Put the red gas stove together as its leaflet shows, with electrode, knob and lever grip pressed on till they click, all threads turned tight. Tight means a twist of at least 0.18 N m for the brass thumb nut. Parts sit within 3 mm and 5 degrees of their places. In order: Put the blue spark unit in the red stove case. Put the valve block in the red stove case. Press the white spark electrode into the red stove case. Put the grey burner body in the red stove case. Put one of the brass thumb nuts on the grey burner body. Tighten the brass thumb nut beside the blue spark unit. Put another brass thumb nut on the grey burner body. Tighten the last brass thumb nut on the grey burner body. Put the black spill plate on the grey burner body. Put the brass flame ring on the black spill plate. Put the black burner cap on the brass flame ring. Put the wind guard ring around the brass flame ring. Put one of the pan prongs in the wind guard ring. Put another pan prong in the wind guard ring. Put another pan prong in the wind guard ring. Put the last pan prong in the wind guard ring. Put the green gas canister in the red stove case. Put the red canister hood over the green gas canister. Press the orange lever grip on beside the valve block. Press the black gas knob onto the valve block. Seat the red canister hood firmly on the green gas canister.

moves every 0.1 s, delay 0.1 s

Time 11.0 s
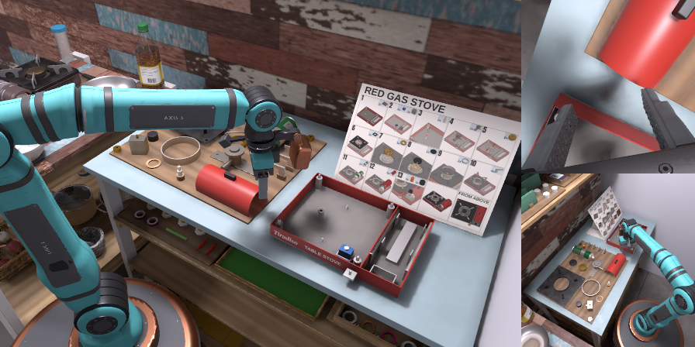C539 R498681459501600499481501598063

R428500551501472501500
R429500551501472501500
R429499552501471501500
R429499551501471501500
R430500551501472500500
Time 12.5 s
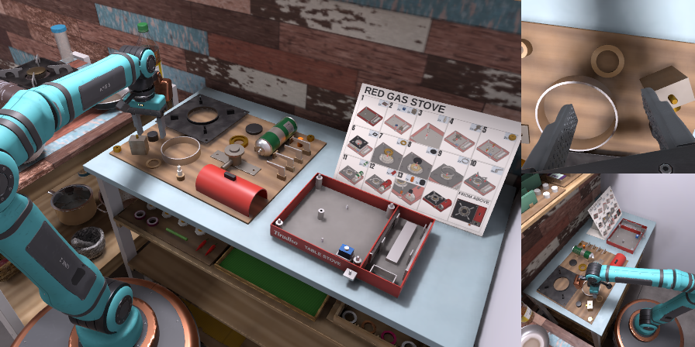C539 R415681519501600499402501521063

R469510522501487501500
R483508512
hold
hold
hold
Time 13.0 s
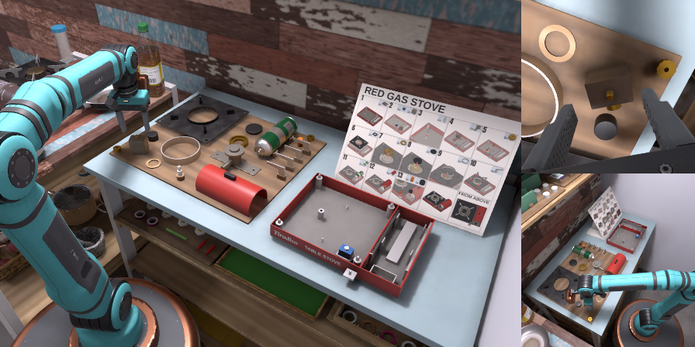C539 R403684528501600500400501503063

hold
R499507500
R499514500500501500500
R499522500
R500526499
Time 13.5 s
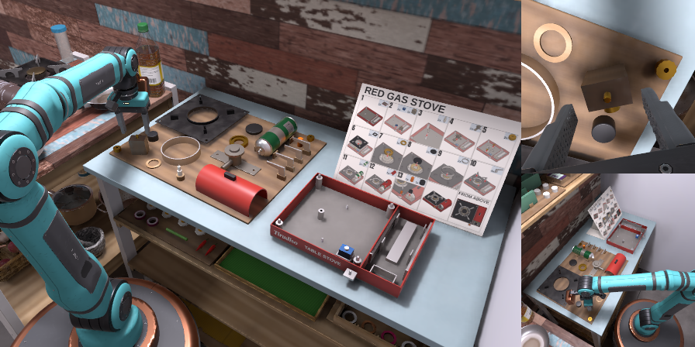C539 R402687528500600500400500503063

R500527499
R500524499
R500516499
hold
hold
